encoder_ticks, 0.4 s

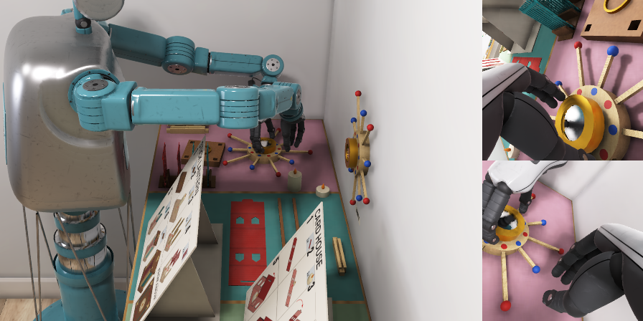R joints 102 26 -112 79 93 -36 8, 599 -80 108, -3 -2 -100, 70 71 -4, 20, tips 16 29 124, 21 64 126, 4 65 125. L joints 74 0 -44 26 79 -92 -124, 573 53 47, 18 -19 -96, 72 69 0, 79, tips 17 0 125, 20 -94 125, 4 -94 125. Torso joints 287. Base. Camera -50 -1600 1067, 27 81 -52, 95 -31 1
3207,2343,776,2944,3110,1636,2143,20,16,29,124,21,64,126,4,65,125,2892,2047,1547,2346,2944,999,639,79,17,0,125,20,-94,125,4,-94,125,287,0,0,2048

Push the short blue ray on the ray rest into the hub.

3208,2343,776,2944,3110,1635,2143,20,15,29,124,21,64,126,4,65,125,2881,2128,1542,2581,2993,934,801,80,16,0,125,21,-94,125,4,-94,125,286,0,0,2048
